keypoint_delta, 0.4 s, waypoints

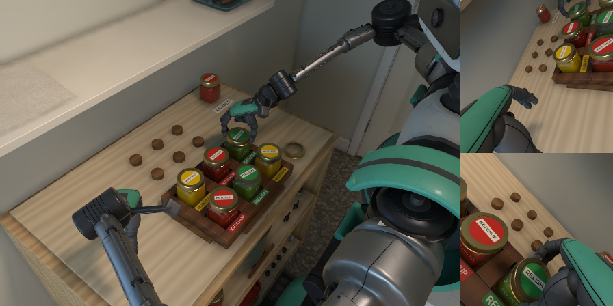R 57 691 807, 0 100 -1, -92 1 38, 66, tips 15 8 125, 24 89 125, 6 89 125, -10 40 61, -21 40 55. L -173 623 419, -1 100 0, 15 0 -99, 90, tips 15 6 124, 23 -99 125, 6 -99 126, -10 -40 66, -22 -39 60. Base. Camera 812, 3 69 72, 100 -4 0

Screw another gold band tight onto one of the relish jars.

R499501498445501469553500536t502522498i499487500m500488499r500501496l500501497 L500500500501500496499500505t500500500i500500500m500500500r500500499l500500500 B500500500
